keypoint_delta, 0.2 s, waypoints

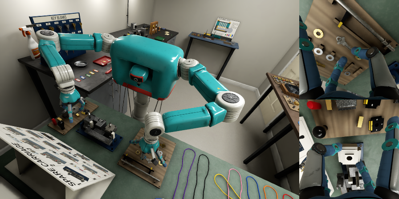R -324 545 508, 0 100 0, 97 0 24, 38, tips 0 -25 123, 84 0 118, 0 27 123, -84 0 118. L 67 593 316, 0 100 0, -54 0 -84, 16, tips 0 15 123, 94 0 111, 0 -14 123, -94 0 111. Base. Camera 661, 9 64 76, 99 -14 0

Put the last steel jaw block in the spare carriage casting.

R545468487515501501486501498t500516493i498500501m500477489r502500501 L500500500498500496503500504t500500500i503500498m500500500r497500497 B500500500
